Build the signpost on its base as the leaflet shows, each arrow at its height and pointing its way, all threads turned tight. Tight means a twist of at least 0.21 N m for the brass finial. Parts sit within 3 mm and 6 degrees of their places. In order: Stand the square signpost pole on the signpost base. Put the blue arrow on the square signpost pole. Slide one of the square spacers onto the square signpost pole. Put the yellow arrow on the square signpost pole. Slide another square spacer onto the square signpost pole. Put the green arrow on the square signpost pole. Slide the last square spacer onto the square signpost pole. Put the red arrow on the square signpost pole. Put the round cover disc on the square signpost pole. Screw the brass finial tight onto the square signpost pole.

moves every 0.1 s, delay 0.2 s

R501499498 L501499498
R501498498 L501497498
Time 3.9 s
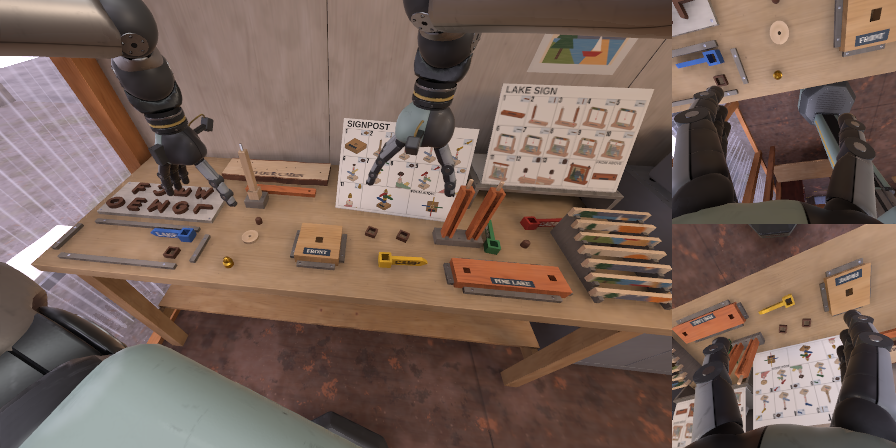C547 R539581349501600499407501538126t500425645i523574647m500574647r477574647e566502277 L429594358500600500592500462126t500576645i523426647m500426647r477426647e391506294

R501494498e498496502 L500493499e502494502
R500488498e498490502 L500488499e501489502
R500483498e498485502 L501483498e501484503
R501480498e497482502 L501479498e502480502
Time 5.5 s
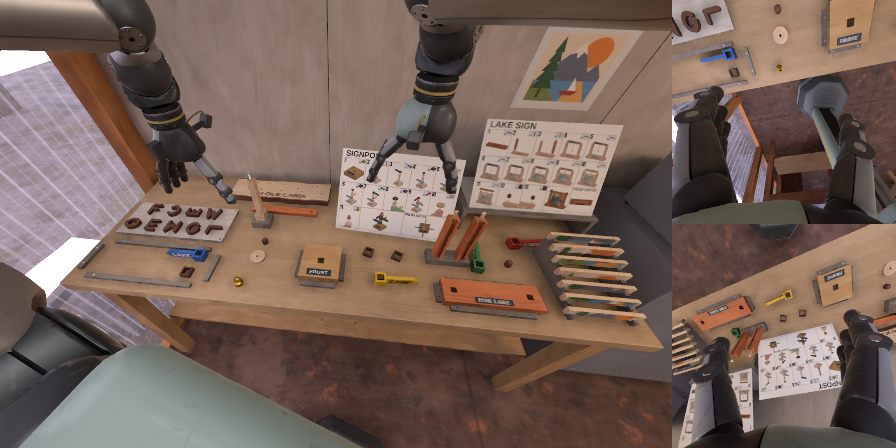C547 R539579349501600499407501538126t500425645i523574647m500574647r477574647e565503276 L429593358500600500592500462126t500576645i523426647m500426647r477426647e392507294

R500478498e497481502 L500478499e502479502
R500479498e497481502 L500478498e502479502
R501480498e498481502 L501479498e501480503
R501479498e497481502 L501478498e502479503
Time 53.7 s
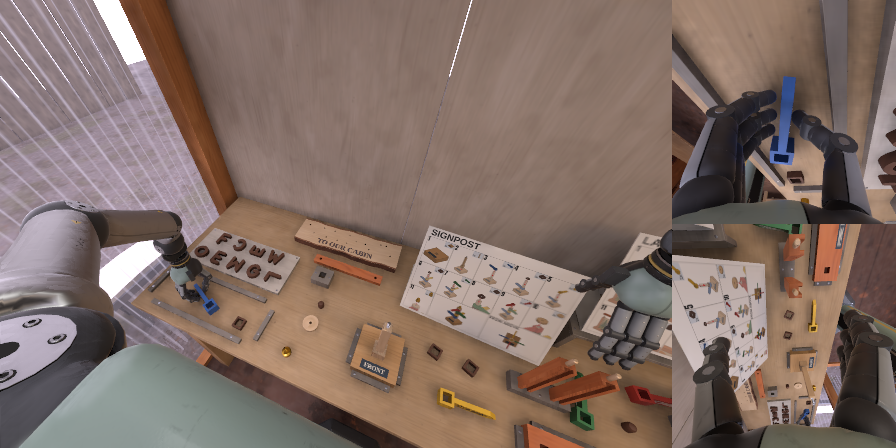C547 R626624298498600494467493406126t500425645i523574647m500574647r477574647e635526233 L385707361505599486572507569015t500518645i523483647m500485647r477484647e393581317

L501499499t500495500i500506500m500506500r500506500
Lt500500499i500502499m500501499r500506499
Lt500491496i500505498m500506497r500505498
L501499499t500482491i500509495m500510495r500508495
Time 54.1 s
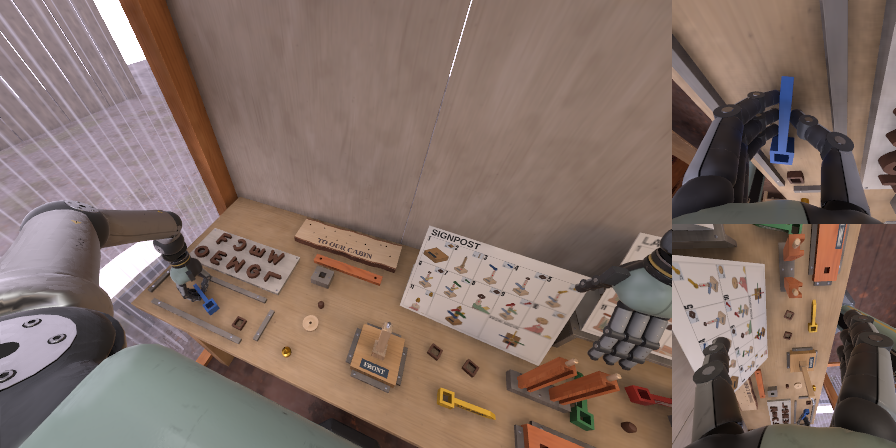C547 R626624298498600494467493406126t500425645i523574647m500574647r477574647e635526233 L385707361505599486572507569009t500515646i523488648m500489648r477489648e393581317

Lt500475487i500512494m500513494r500511494
Li500512495
L500495499t500477488
L500492499
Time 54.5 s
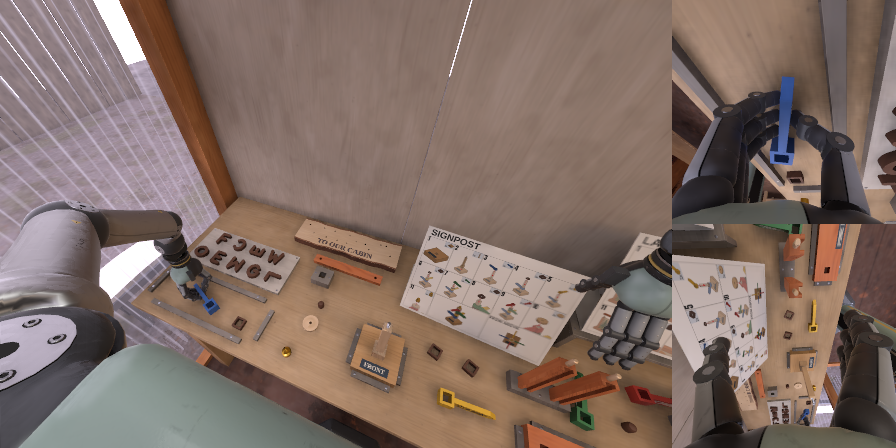C547 R626624298498600494467493406126t500425645i523574647m500574647r477574647e635526233 L385707361505599486572507569006t500514644i523489646m500490647r477490646e393581317

L500490499t500478489
L501488498
L500485498
L500483499
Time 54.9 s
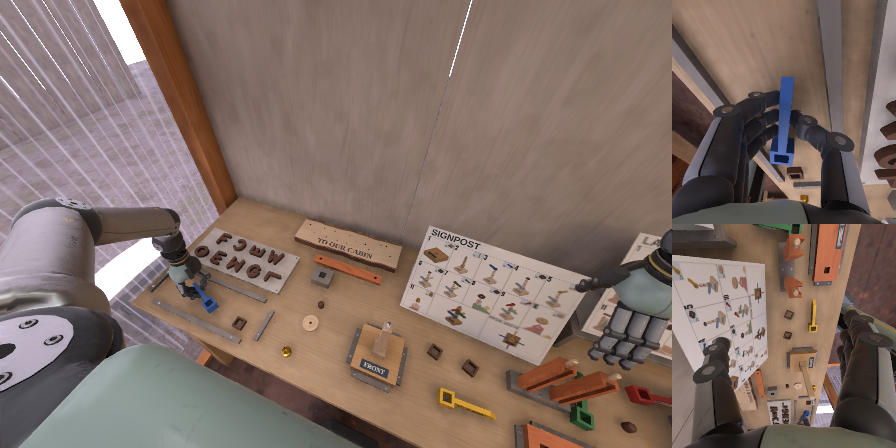C547 R626624298498600494467493406126t500425645i523574647m500574647r477574647e635526233 L385704361505599486572507569006t500513644i523489646m500490647r477490646e391579316

L500485499
L501488499
L501492499
hold
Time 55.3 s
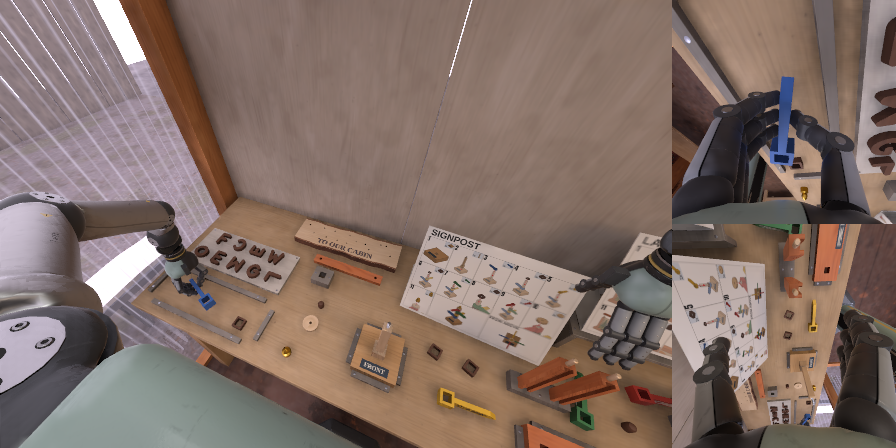C547 R626624298498600494467493406126t500425645i523574647m500574647r477574647e635526233 L385698361505599486572507569006t500513644i523489646m500490647r477490646e388575315

hold
hold
L509495495
L518490491500499500500
L526486488500498500500
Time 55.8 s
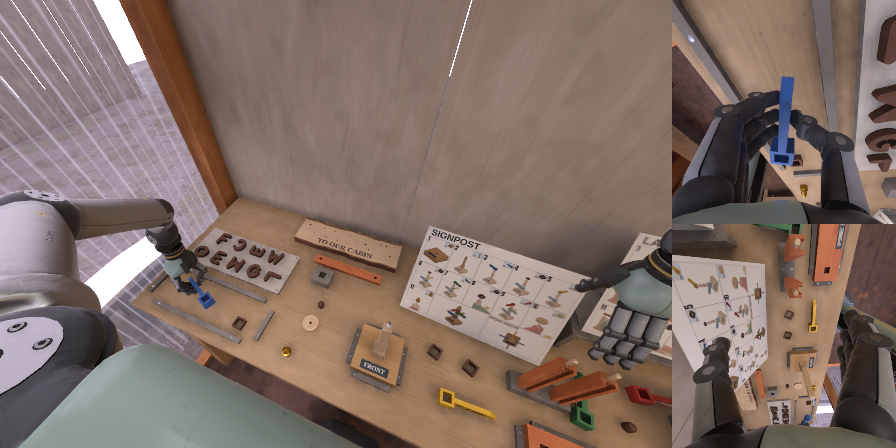C547 R626624298498600494467493406126t500425645i523574647m500574647r477574647e635526233 L385697361504599486572507569006t500513644i523489646m500490647r477490646e387573314

L531484485500497500500
L538481482499496499500
L543478481499496499500
L549476479499495500500
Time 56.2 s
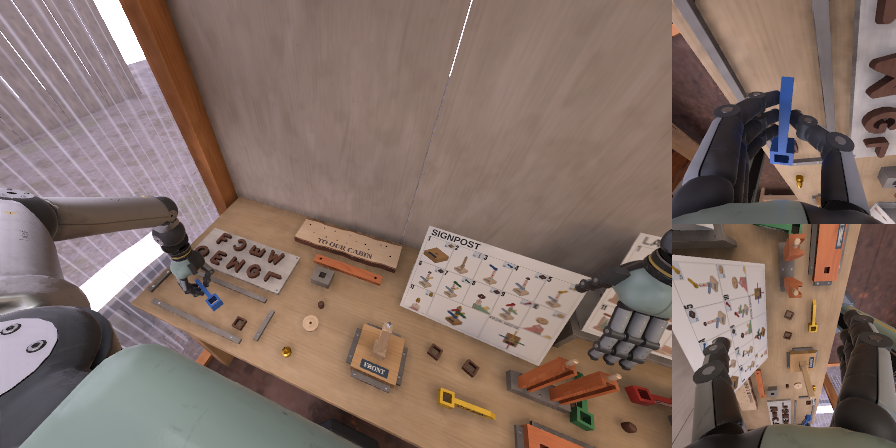C547 R626624298498600494467493406126t500425645i523574647m500574647r477574647e636526233 L397691356505599486570507571006t500513644i523489646m500490647r477490646e381569309

L553474477500495500500
L555472475499494500500e498490499
L555471475499494500500
L555471476499494500500
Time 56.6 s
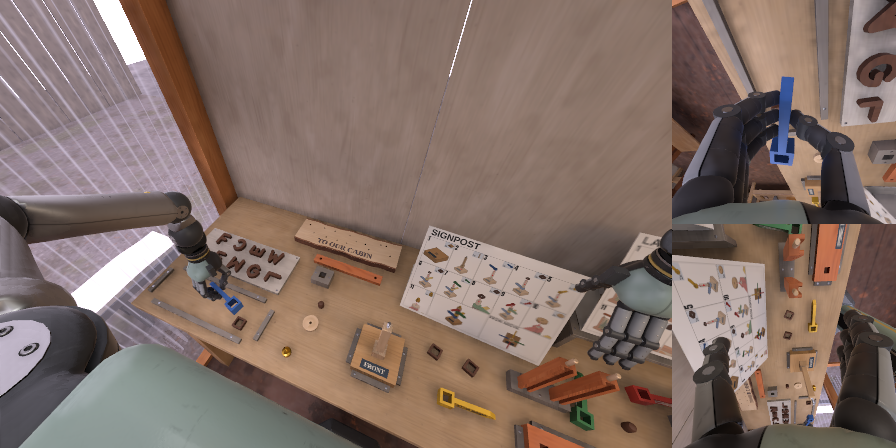C547 R626624298498600494467493406126t500425645i523574647m500574647r477574647e635526233 L415681348505599487565507575006t500513644i523489646m500490647r477490646e379566306

L555472476499494500500
L555472477499493500500
L554472477499493500500
L554472476499494500500
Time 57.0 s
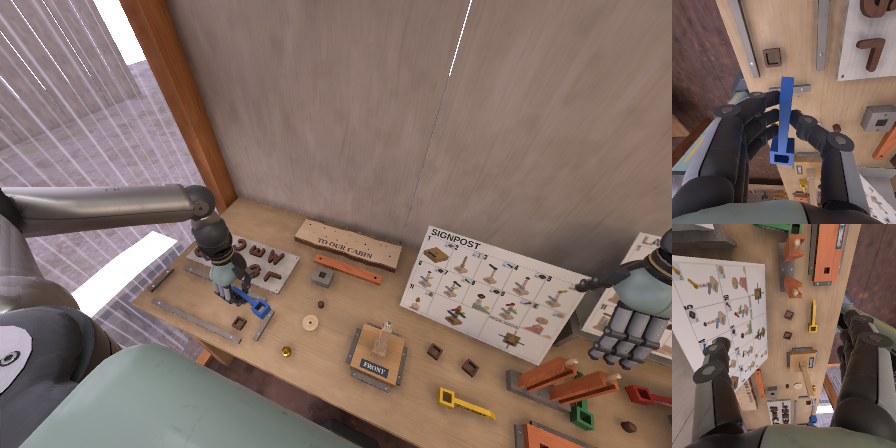C547 R626624298498600494467493406126t500425645i523574647m500574647r477574647e635526233 L438668337506599487558507581006t500513644i523489646m500490647r477490646e380563308

L554472476499494500500
L554472476499494500500e533492531
L552473477499495500500e539485533
L547475479499496500500e540480530
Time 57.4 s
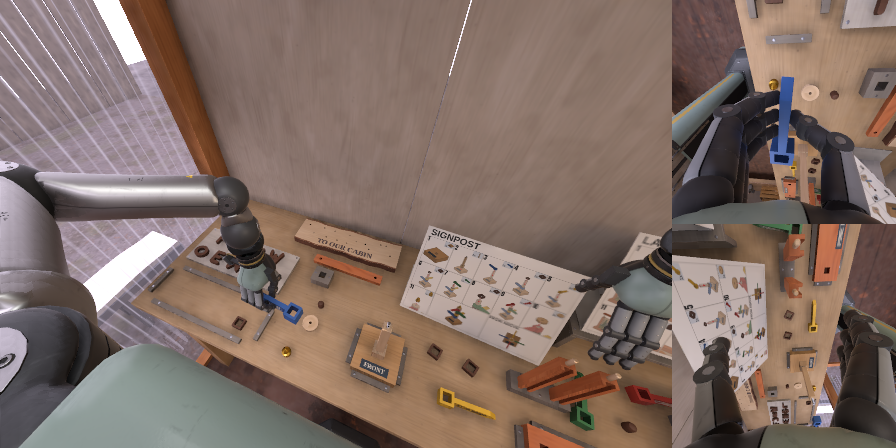C547 R626624298498600494467493406126t500425645i523574647m500574647r477574647e635526233 L465655326507599488549507587006t500513644i523489646m500490647r477490646e393562321

L542478481499496500500e541480525
L536481484499497500500e539481520
L530486486500497500500e534481516
L521493489e525486511
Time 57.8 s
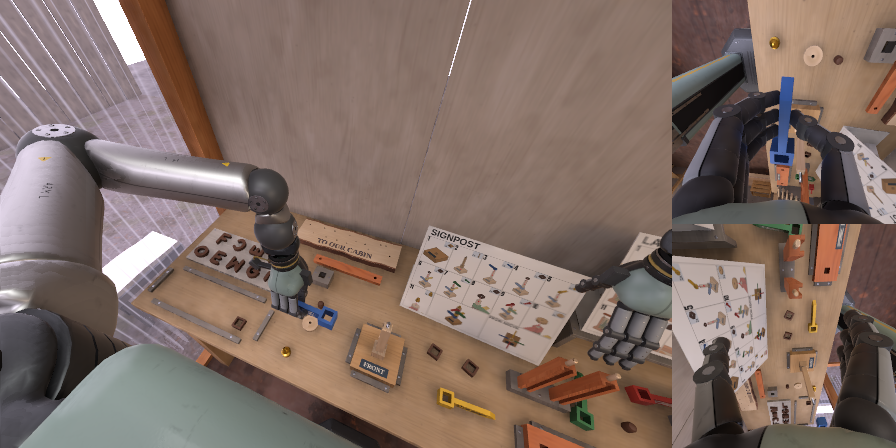C547 R626625298498600494467493406126t500425645i523574647m500574647r477574647e635526233 L482646318507599488544508589006t500513644i523489646m500490647r477490646e406555330

L514500493
L507501496
hold
L499500499
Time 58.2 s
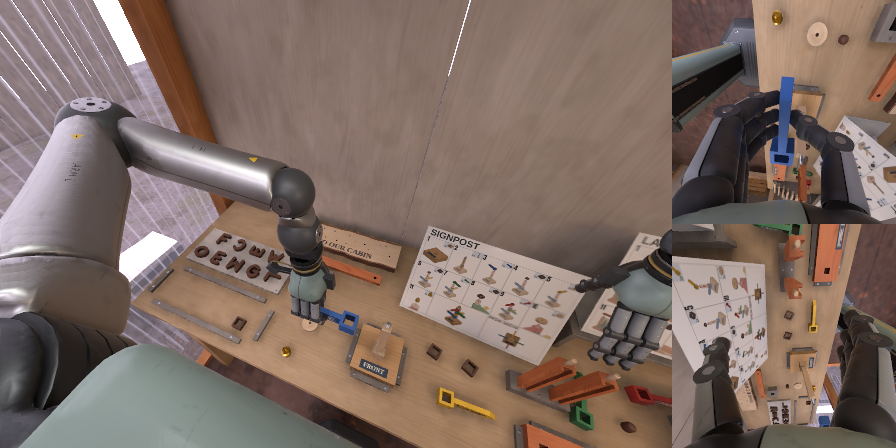C547 R626625298498600494467493406126t500425645i523574647m500574647r477574647e635526233 L492643313507599488542508591006t500513644i523489646m500490647r477490646e417550336

hold
hold
hold
L509499500
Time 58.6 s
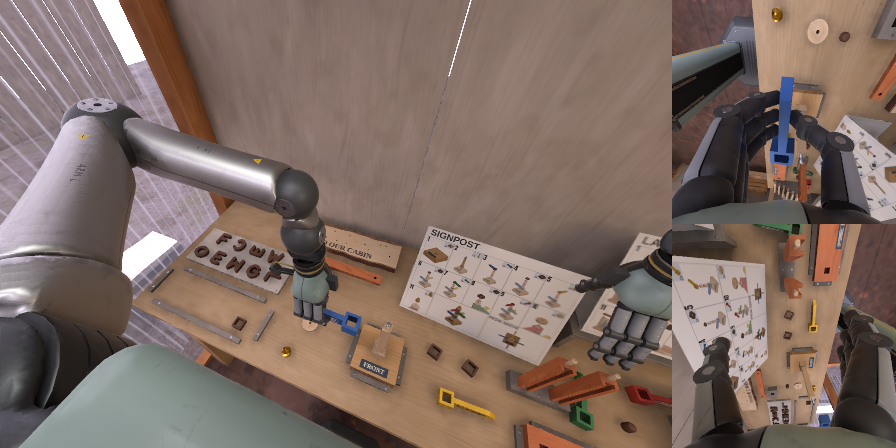C547 R626625298498600494467493406126t500425645i523574647m500574647r477574647e635526233 L493643313508599488542508591006t500513644i523489646m500490647r477490646e418550336

L519500502
L528500503
L533500504
L533501504
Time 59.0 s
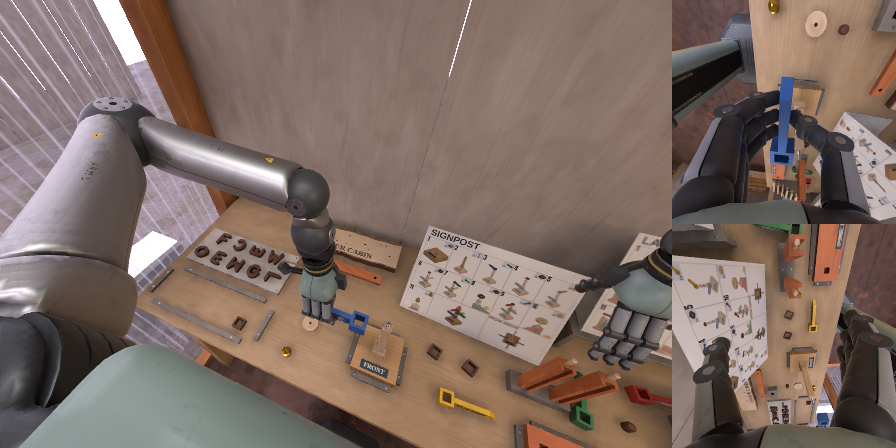C547 R626625298498600494467493406126t500425645i523574647m500574647r477574647e635526233 L499643314508599488542508591006t500513644i523489646m500490647r477490646e423550337

L530501503
L521500501501500500500
L513499501
L505499500500500500500
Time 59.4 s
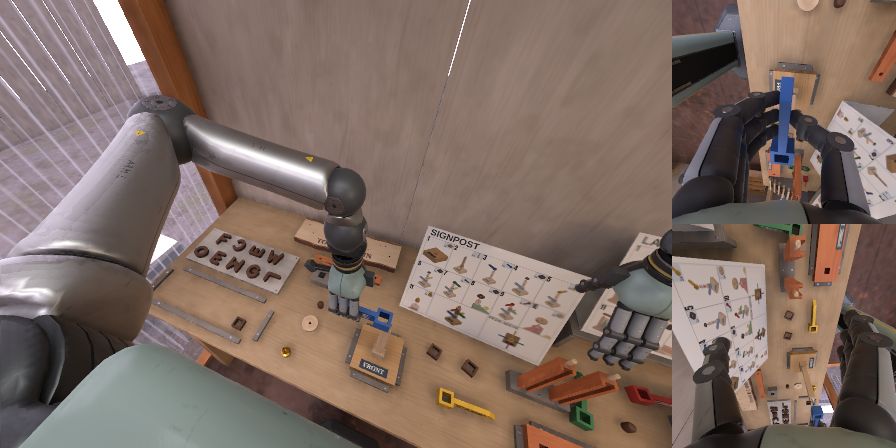C547 R626625298498600494467493406126t500425645i523574647m500574647r477574647e635526233 L513644315507599488542508591006t500513644i523489646m500490647r477490646e439551341

hold
L499499500
hold
hold
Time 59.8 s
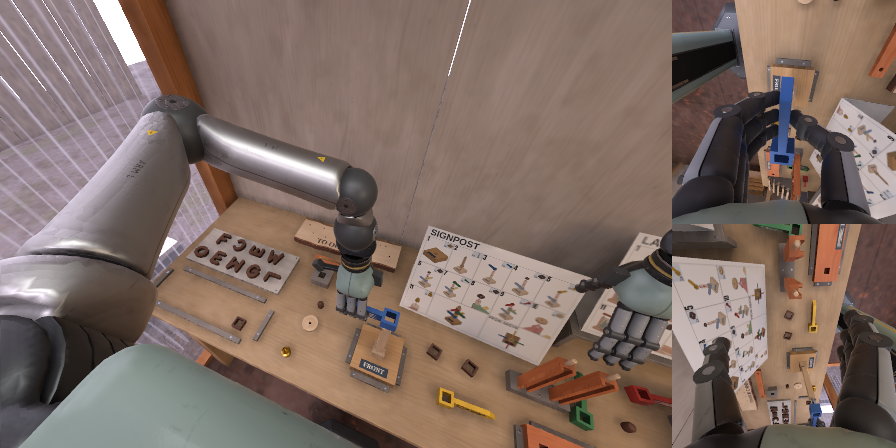C547 R626625298498600494467493406126t500425645i523574647m500574647r477574647e635526233 L515644315507599488542508590006t500513644i523489646m500490647r477490646e441551341

hold
hold
hold
L497500499
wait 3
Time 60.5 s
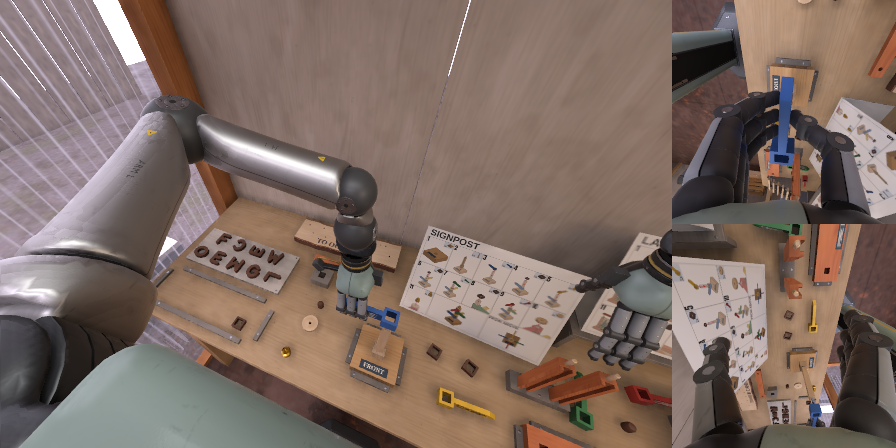C547 R626625298498600494467493406126t500425645i523574647m500574647r477574647e635526233 L515644315507599488542508591006t500513644i523489646m500490647r477490646e441551341

L499501499
L500503498
L499509498500499500500e505501500
L498513499e504505500
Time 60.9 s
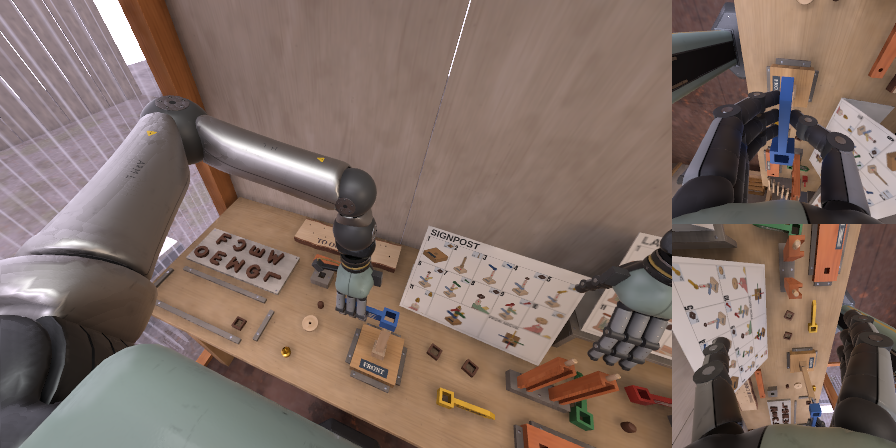C547 R626625298498600494467493406126t500425645i523574647m500574647r477574647e635526233 L515644315507599488542508591006t500513644i523489646m500490647r477490646e441551341

L498513499
L499511499
L499507499
L498505499
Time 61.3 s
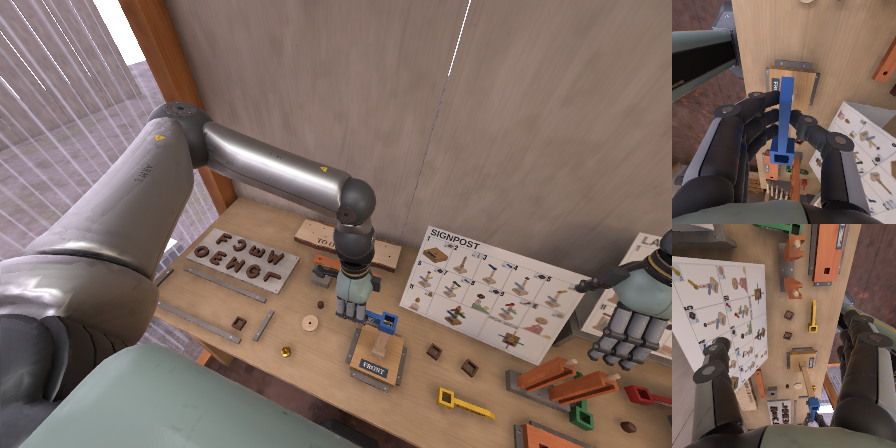C547 R626625298498600494467493406126t500425645i523574647m500574647r477574647e635526233 L515650315507599488541509591006t500513644i523489646m500490647r477490646e442553341

L498504499
L499504499
L499505499
L499504500
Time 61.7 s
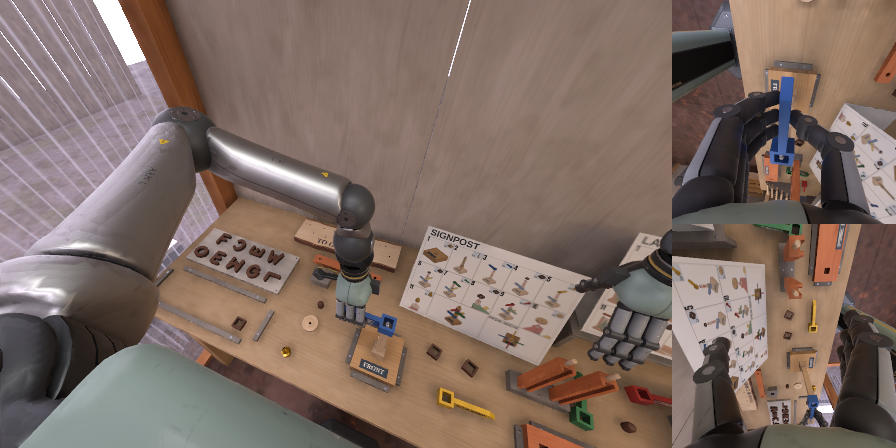C547 R626625298498600494467493406126t500425645i523574647m500574647r477574647e635526233 L515652315507599488541508591006t500513644i523489646m500490647r477490646e442555341

L499502500
hold
hold
hold
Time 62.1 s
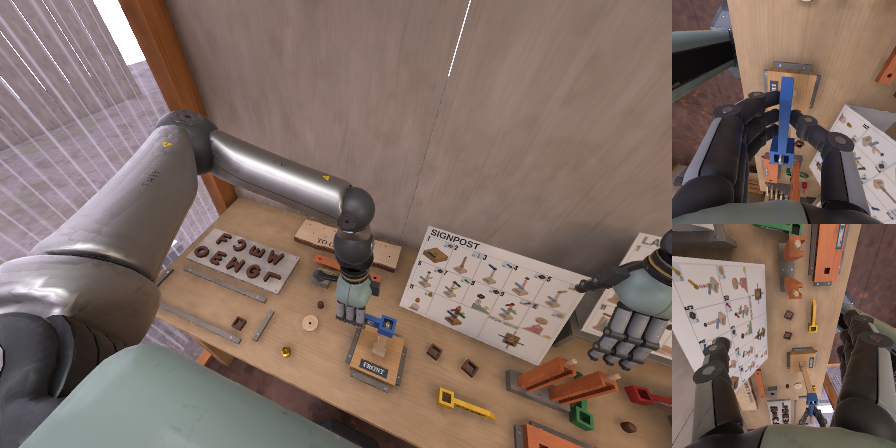C547 R626625298498600494467493406126t500425645i523574647m500574647r477574647e635526233 L515654315507599487541509591006t500513644i523489646m500490647r477490646e443556341

L498502499
L498506499
L499509499
L499511499501500500500
L498514500
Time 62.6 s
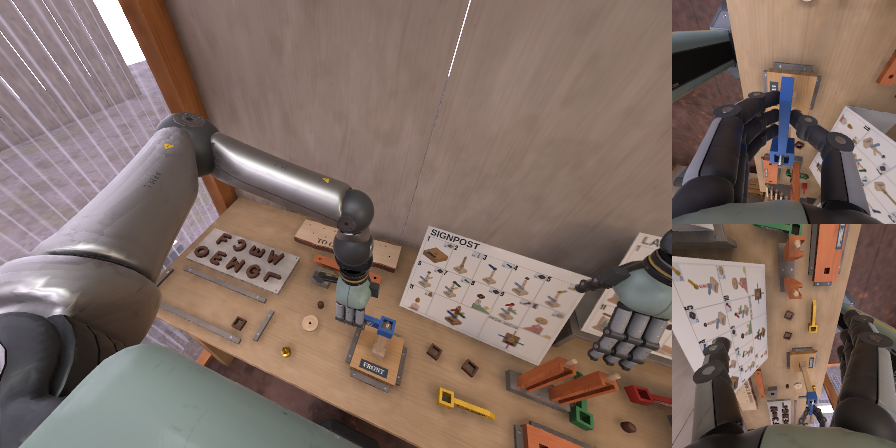C547 R626625298498600494467493406126t500425645i523574647m500574647r477574647e635526233 L515656315507599487541508591006t500513644i523489646m500490647r477490646e443557341

L498517500
L498522500500500500500
L498526499
L498530499
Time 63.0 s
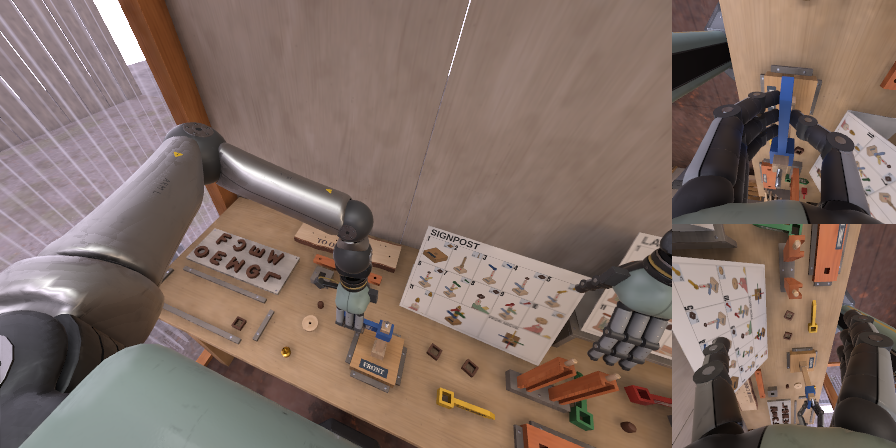C547 R626625298498600494467493406126t500425645i523574647m500574647r477574647e635526233 L515663315507599488541508591006t500513644i523489646m500490647r477490646e444561341

L498532500
L498533500e507517498
L497533499501500500500
L497528500
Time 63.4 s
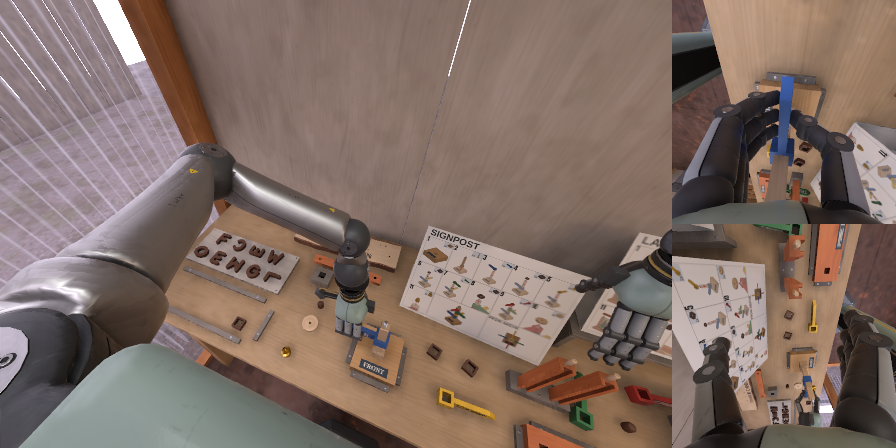C547 R626625298498600494467493406126t500425645i523574647m500574647r477574647e635526233 L515676315507599487541509591006t500513644i523489646m500490647r477490646e445570341

L498520500
L498514500
L498509499
L498504500
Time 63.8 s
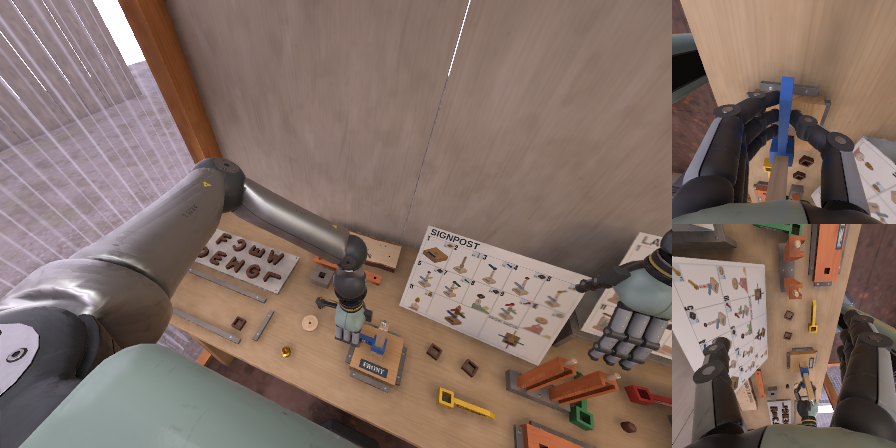C547 R626625298498600494467493406126t500425645i523574647m500574647r477574647e635526233 L515688315507599488541508591006t500513644i523489647m500490647r477490646e448576340

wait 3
Lt500488495i500506498m500506498r500506498
Lt500501500i500501500m500501500r500501500
Li500499500m500499500r500499500
hold
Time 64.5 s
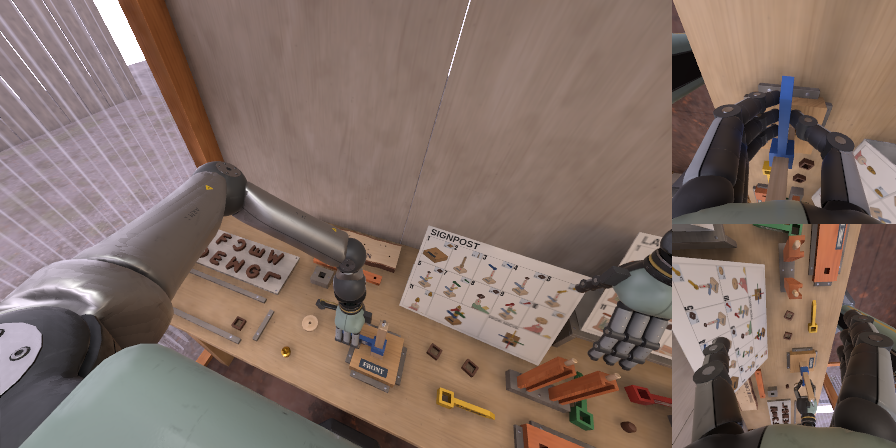C547 R626625298498600494467493406126t500425645i523574647m500574647r477574647e635526233 L515689315507599488541508591007t500514644i523489647m500489647r477490646e448578339

L498499499t500500499i500499500m500499500r500499500
L499498499t500501500i500499500m500499500r500499500
Lt500505500i500494500m500495500r500495500
Lt500509500i500491500m500491500r500491500
hold
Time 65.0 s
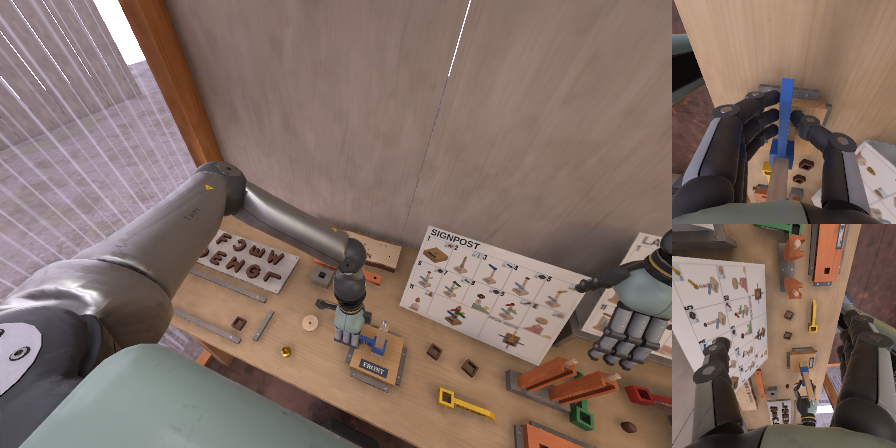C547 R626625298498600494467493406126t500425645i523574647m500574647r477574647e635526233 L515689315507599488541508591011t500516645i523487647m500487647r477488647e448578339

Lt500504500
hold
hold
Lr500499500
